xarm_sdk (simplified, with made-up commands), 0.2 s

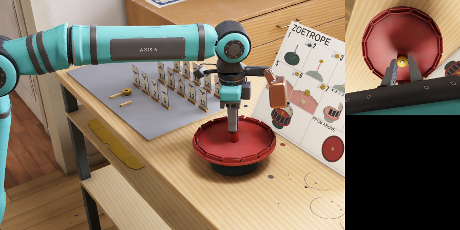R 748 -216 120, 0 0 -100, 57 82 0, 25. Camera 178 -1332 888, 30 81 -51, 92 -39 -8
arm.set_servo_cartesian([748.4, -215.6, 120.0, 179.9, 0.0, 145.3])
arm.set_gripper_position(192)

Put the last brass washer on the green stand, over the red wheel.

arm.set_servo_cartesian([748.1, -215.7, 113.5, 179.9, 0.0, 145.3])
arm.set_gripper_position(3)
